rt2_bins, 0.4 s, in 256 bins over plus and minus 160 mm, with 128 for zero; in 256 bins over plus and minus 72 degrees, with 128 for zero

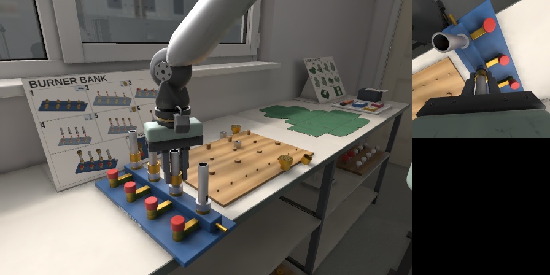R 537 -306 87, 0 0 -100, 100 0 0, 26. Base. Camera 655 156 358, -35 -86 -36, -93 37 1

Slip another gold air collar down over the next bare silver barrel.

0 128 129 123 128 128 128 255 128 128 128
